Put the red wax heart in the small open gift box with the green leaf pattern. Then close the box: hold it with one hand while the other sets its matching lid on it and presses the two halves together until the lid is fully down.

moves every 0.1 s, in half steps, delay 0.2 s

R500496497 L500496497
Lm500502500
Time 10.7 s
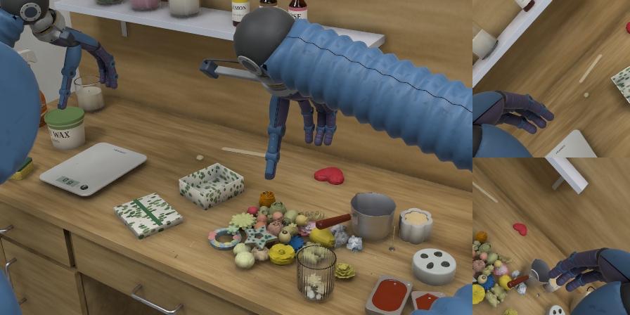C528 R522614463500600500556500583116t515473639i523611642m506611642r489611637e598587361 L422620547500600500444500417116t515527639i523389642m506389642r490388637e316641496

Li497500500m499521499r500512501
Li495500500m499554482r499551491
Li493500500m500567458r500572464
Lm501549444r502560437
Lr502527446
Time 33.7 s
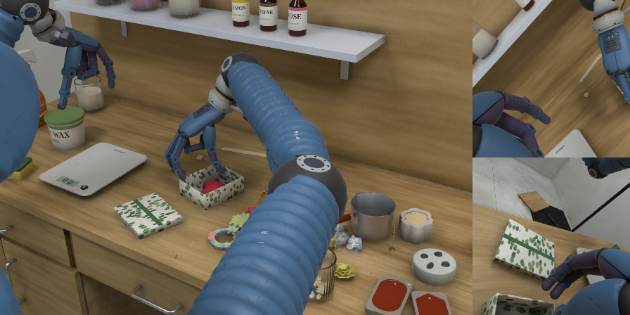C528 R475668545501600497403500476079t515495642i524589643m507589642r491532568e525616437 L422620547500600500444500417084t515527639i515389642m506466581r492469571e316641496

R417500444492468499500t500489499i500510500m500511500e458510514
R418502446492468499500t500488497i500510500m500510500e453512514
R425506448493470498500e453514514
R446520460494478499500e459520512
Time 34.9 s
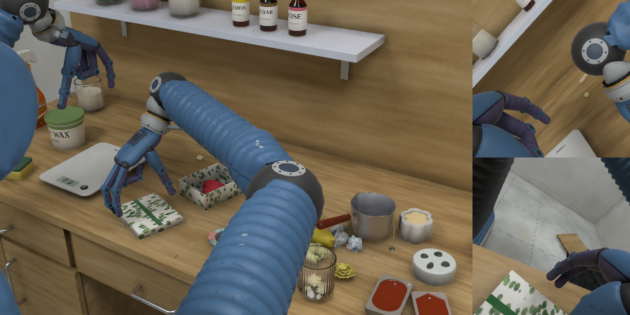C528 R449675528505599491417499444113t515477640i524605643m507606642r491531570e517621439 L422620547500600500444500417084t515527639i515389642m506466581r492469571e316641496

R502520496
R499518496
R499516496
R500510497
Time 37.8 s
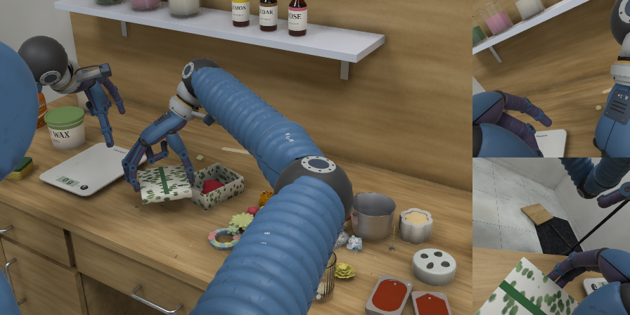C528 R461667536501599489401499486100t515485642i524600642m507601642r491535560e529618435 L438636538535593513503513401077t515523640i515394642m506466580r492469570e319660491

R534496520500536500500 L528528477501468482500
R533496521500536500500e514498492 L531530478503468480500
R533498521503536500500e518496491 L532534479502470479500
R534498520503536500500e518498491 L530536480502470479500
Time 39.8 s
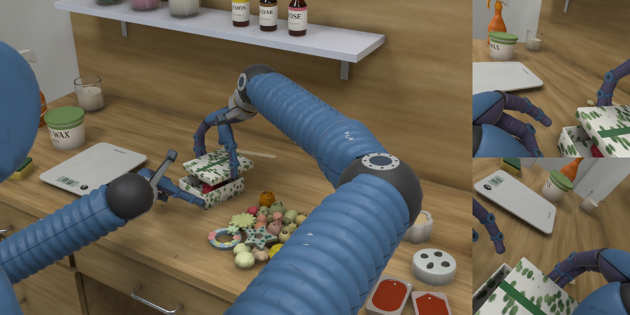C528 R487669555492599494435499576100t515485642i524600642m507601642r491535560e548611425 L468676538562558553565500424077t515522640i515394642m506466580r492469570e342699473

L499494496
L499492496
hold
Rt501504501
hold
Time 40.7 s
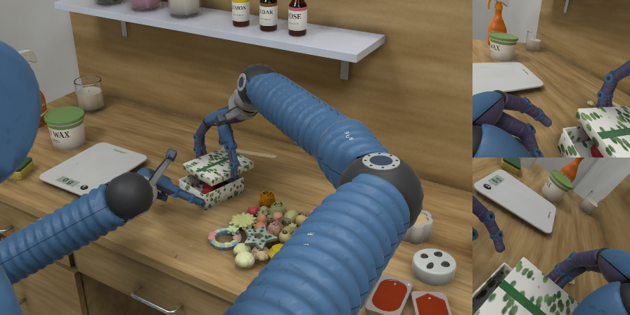C528 R487668555492599494435499576100t515485642i524600642m507600642r491535560e548611425 L469676539562558553565500424077t515522640i515394642m506466580r492469570e342699473

L518520511
L514516509
L513510508
L508502504
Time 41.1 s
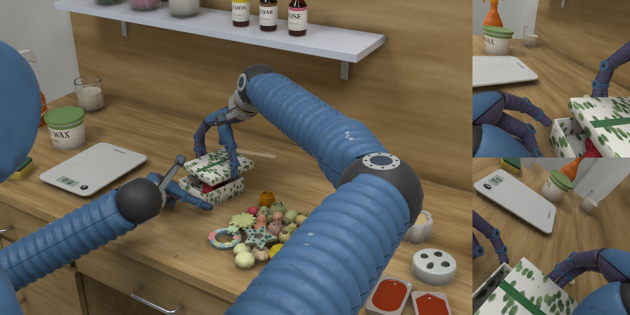C528 R487669555492599494435499576100t515485642i524600642m507600642r491535560e548611425 L472682542562558553565500424077t515522640i515394642m506466580r492469570e345701472

Rt499505501i500496501 L503498500e500498503
Le498496504
Lt500493501i500503500
Lt500492501i500506500
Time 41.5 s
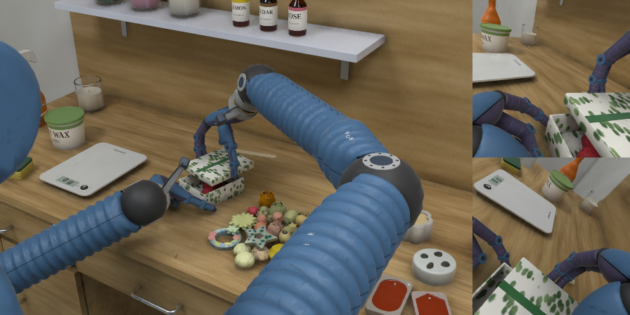C528 R487669555492599494435499576100t514485642i524600643m507600642r491535560e548611425 L473683543562558553565500424077t515522640i515394642m506466580r492469570e346701473

Lt500493501i500509500
Lt499495502i499505500
Li499505500
Lt500498502i500501500
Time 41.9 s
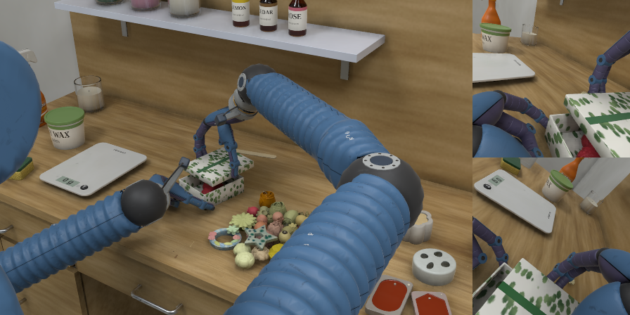C528 R487669555492599494435499576100t514485642i524600643m507600642r491535560e548611425 L473683543562558553565500424064t515514642i515403642m506466580r492469570e346701473

Lt500500499i500502500m501500498r500500498
Lt500497499i500504500m501499497r500499497
Lr500499497
Lm500500498
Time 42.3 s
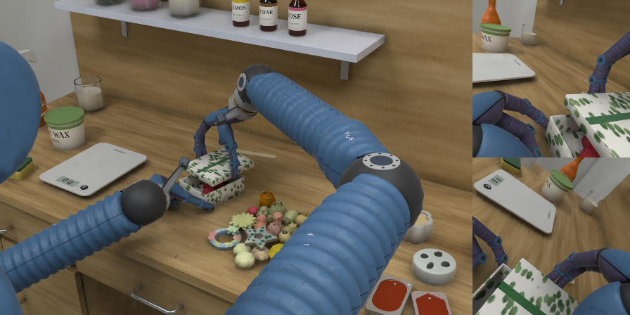C528 R487669555492599494435499576100t514485642i524600643m507600642r491535560e548611425 L473683543562558553565500424062t515512642i515404642m507466578r492468568e346701473

Rt501505501i500497500 Lm500500498r500500499
hold
Lr500500499
hold
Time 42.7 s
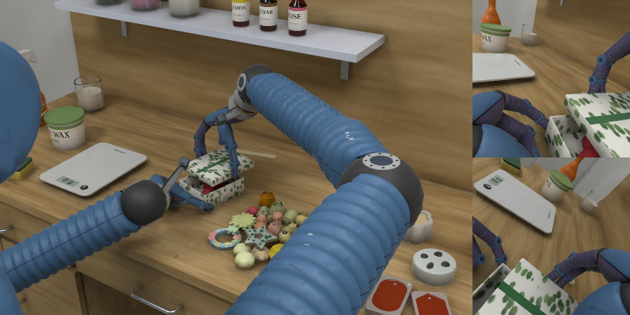C528 R487669555492599494435499576100t515485641i524600643m507600642r491535560e548611425 L473683543562558553565500424062t515512642i515405642m507465576r492468567e346701473

hold
R490500490497500500500
R481506484493502500500
R479508485490502500500
R485508489490500500500
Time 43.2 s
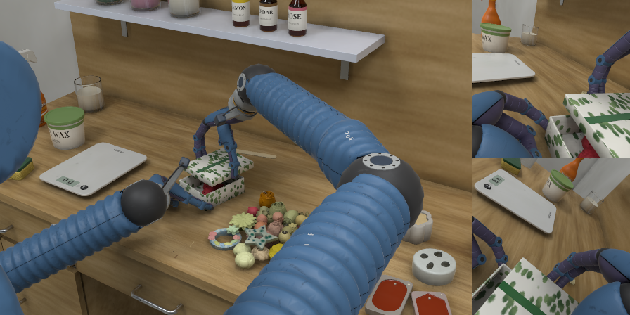C528 R486669554492599493435500576100t515485641i524600643m507600642r491535560e547611426 L473683543562558553565500424062t515512642i515405642m507465575r492468566e346701473

R490508493
R496506495
R501500492
R502498489
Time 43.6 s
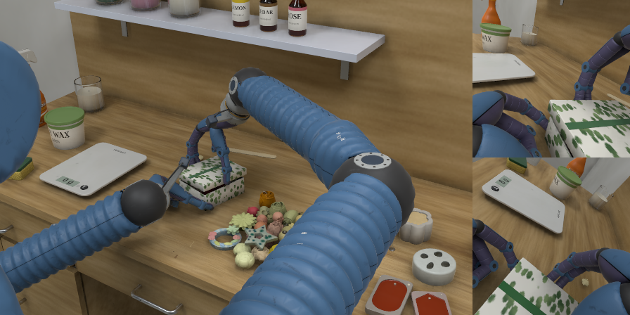C528 R483672552492599487435504576100t515485641i524600643m507600642r491535560e545612427 L473683543562558553565500424062t515512642i515405642m507465575r492468566e346701473

R500500490507500500500
R500504493512500499500
R499506496510500500500
R500506497507500500500
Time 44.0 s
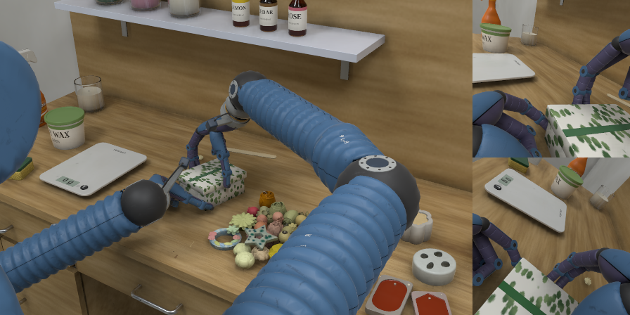C528 R483673551492599490435502576100t515485641i524600643m507600642r491535560e549613425 L473683543562558553565500424062t515512642i515405642m507465575r492468566e346701473

R500508497
R500508497
hold
hold
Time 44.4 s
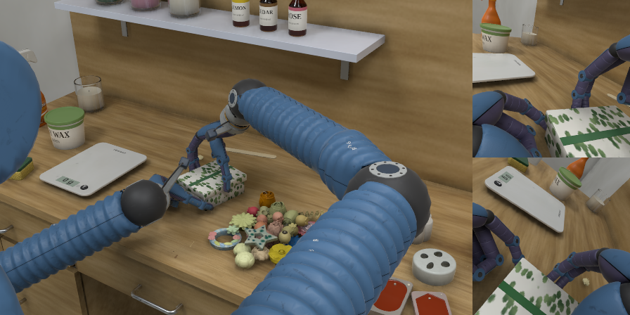C528 R483675551492600495435499576100t515485641i524600643m507600642r491535560e550614424 L473683543562558553565500424062t515512642i515405642m507465575r492468566e346701473

hold
Rt500504501i500497500
Rt500501500i500499500m500499500
Rt500499500i500501500m500501500
hold
Rt500499500i500501500m500501500
Ri500501500m500501500
Rt500497500i500503500m500503500
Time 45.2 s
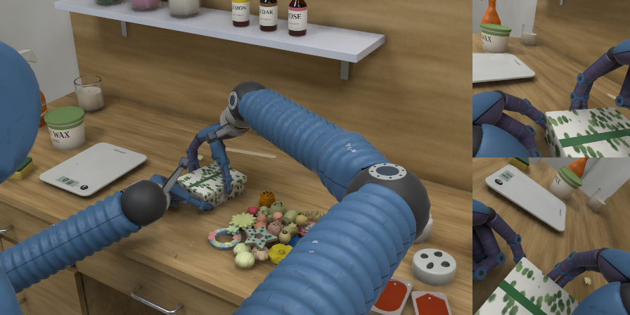C528 R483676551492600495435499576104t515483641i524602642m507602642r491535560e550614424 L473683543562558553565500424062t514512642i515405642m507465575r492468566e346701473

Ri500503500m500503500
Rt500497500r500499503
Rr500498506
R500494497r500498507
R500484497t501499500r500498506e492496506
R499472496r500499504e494488505
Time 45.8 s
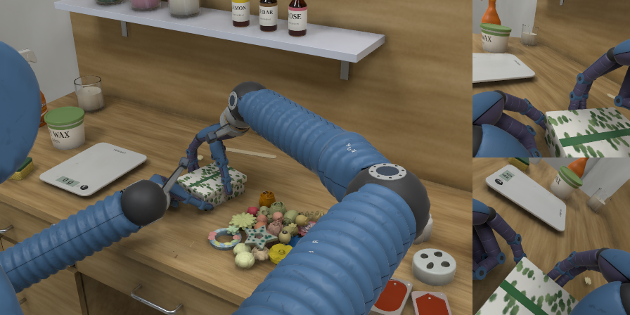C528 R483676551492600495435499576111t514479641i524604642m507605642r491533564e550614424 L473683543562558553565500424062t514512642i515405642m507465575r492468566e346701473

R499466496r500499503
R499470496
R499482496
hold
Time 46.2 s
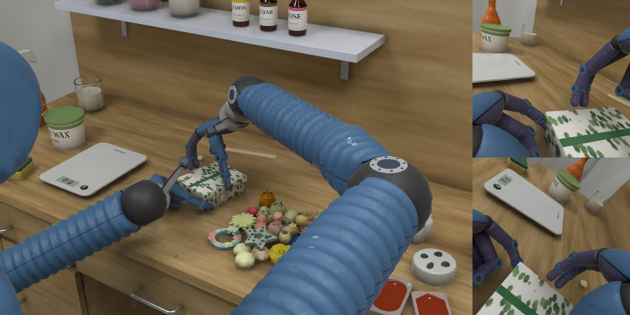C528 R483671551492600495435499576111t515478641i524604642m507605642r491531570e550611424 L473682543562557553565500424062t514512642i515405642m507465575r492468566e346701473

hold
R500494497t500504501i500497500m500496500
Rt500508501i500493500m500493500
Rt499509502i500491500m500490500
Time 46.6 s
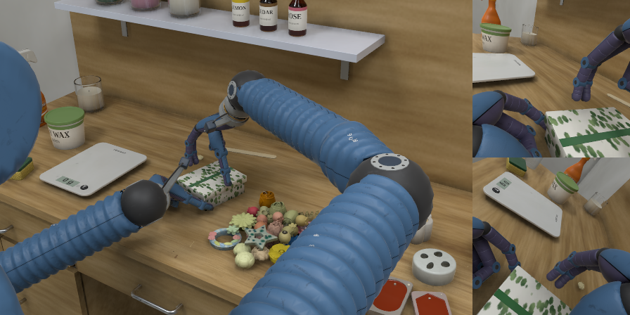C528 R483670551492600495435499576110t515479641i524604642m507604642r491531570e550610424 L473683543562558553565500424062t514512642i515405642m507465575r492468566e346701473

Rt499508501i500490500m500490500
Rt500508499i500495500m500495500
Ri500495500m500495500
Rt500501502i500498500m500498500
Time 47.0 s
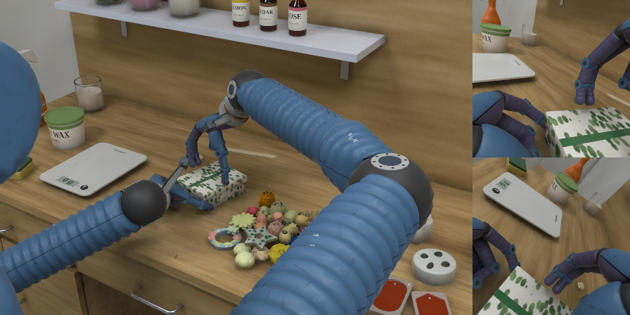C528 R483670551492600495435499576085t515492642i524592642m507592642r491531570e550610424 L473683543562558553565500424062t514512642i515405642m507465575r492468566e346701473

Rt500500501i500495500m500495500r500501497
Rt500496501i500498500m500499500r500500501
Rt500503498i499500500r500500501
Rt500504499i500498500m500498500r500500501
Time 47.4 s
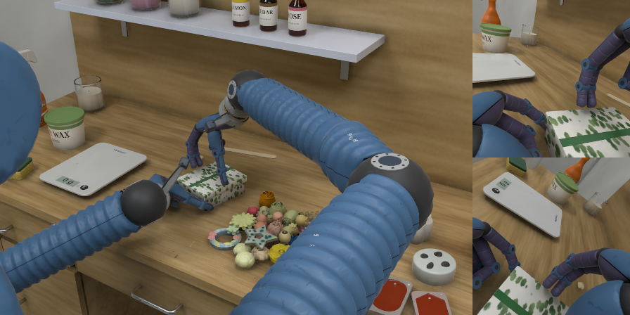C528 R483670551492600495435499576082t515491644i524588642m507588642r491532569e550610424 L473683543562558553565500424062t514512642i515405642m507465575r492468566e346701473

Rt500501497i500501500m499500500r500500501
Rt500502499m500501500r500500501
Rt500501500i500499500m500499500r500500499
R500500497t500501500i500500499m500501500r500500499
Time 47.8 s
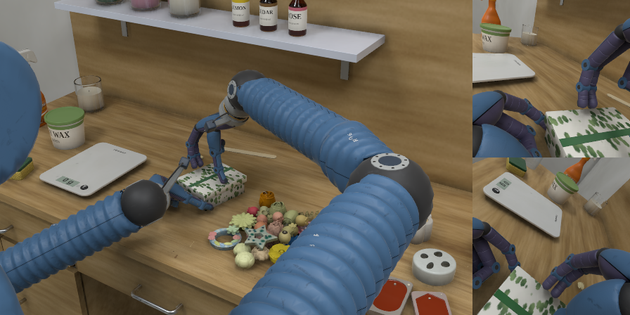C528 R483670551492600495435499576081t515493642i524589642m506589642r491532571e550610424 L473683543562558553565500424062t514512642i515405642m507465575r492468566e346701473

R500508497i500499500m500499500
R500512497t500500499i500501500m500501500r500500501
R500510497t500501500
R500506497
hold
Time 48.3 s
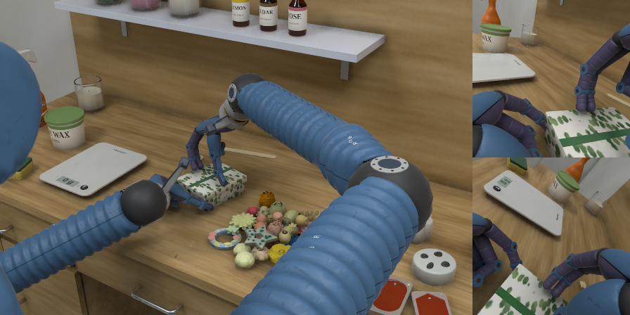C528 R483672551492600495435499576080t515493641i524588642m506588641r491532570e550612424 L473683543562558553565500424062t514512642i515405642m507465575r492468566e346701473

Rm500502501
Rm500502502
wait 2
R502482496t500497500i500504500m500506502 Lt501499500i500501500
R501460494t500494502i500507500m500511502e492482506 Lt500501500i500501500
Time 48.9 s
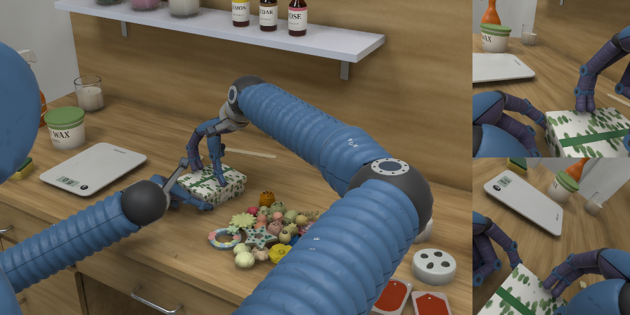C528 R483672551492600495435498576079t515494641i524589642m506588641r491532571e551612424 L473683543562558553565500424062t514512642i515405642m507465575r492468566e346701473

R499440496t500494500i500510500m500512500e492470503 Li500499500
R500434493t500493500i500509500e494470502
R502430489t500491498i500505500m500503499e499470498 L500494497t500501500i500498500
R504428485e502470496 L498494494i500498500
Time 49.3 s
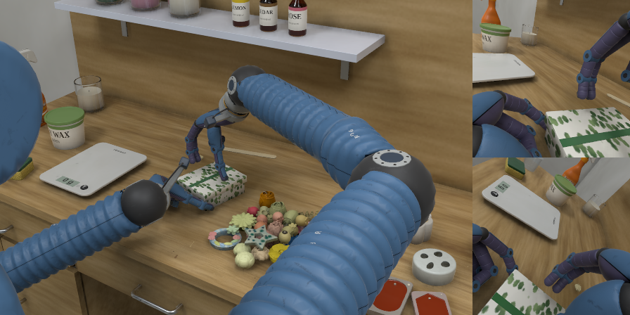C528 R483664550492600495435499576096t515488643i524598642m506600643r491532571e551606423 L473682543562557553565500424064t514513641i515404642m507465575r492468566e346701473

R503434483 L483488483t500505500i500495500
R501446484t500499499 L467480472t500507500i500492500m500500502r500501502
R501468487t500501500 L460472462t501506499i500493500m500500504r500501503e462494493
L459462461t501504499r500501504e463488497
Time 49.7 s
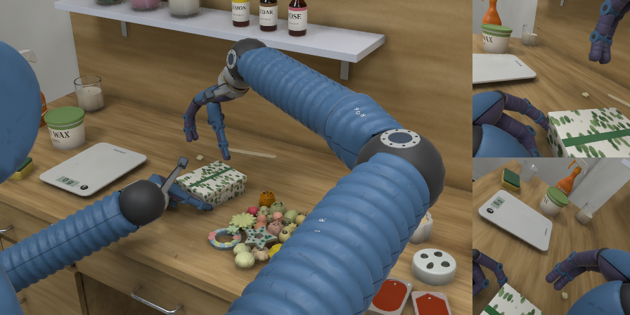C528 R483650548492600495435499576105t515481642i524601642m506601642r491532571e553599421 L471681541562557554565500424069t514517642i515400642m507465575r492468566e342700472

L453442460m500500503e465484503
L452432455e468480506
L458438459e473482507
L469450471e482486506
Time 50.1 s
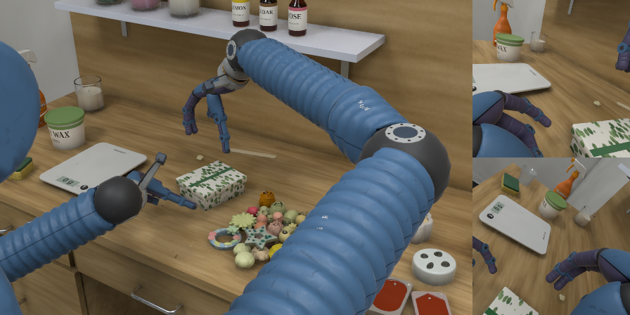C528 R483648547492600495435499576104t515481641i524601642m506601642r491532571e553598421 L461672532562557553565500424077t515522641i514395642m507465580r492469570e335697472

L484472485
L495488494
hold
hold
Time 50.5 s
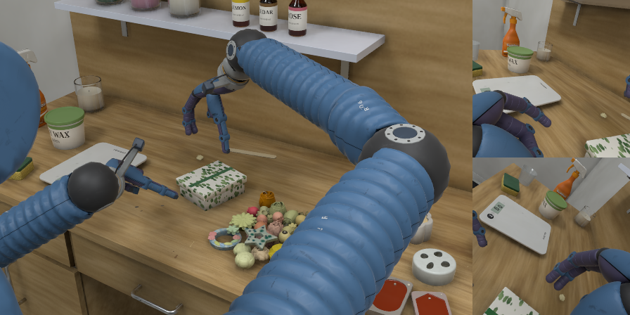C528 R483648547492600495435499576104t515482641i524601642m506601642r491532571e553598421 L455664527562557553565500424078t515523640i514395642m507465580r492469570e332695473

hold
hold
hold
hold
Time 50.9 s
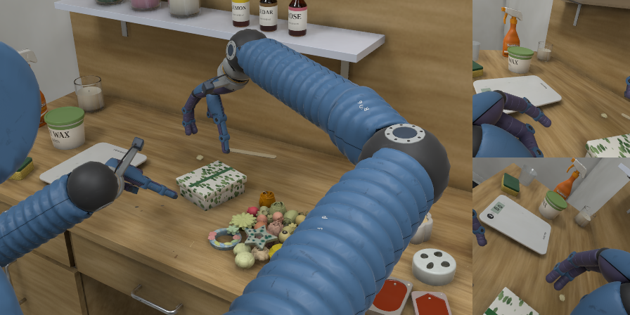C528 R483648547492600495435499576104t515482641i524601642m506601642r491532571e553598421 L455664527562558553565500424078t515523640i514395642m507465580r492469570e332695473

hold
hold
hold
hold
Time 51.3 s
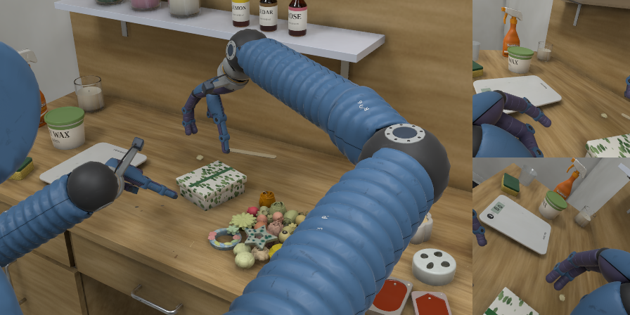C528 R483648547492600495435499576104t515482641i524601642m506601642r491532571e553598421 L455664527562558553565500424078t515523640i514395642m507465580r492469570e332695473

done
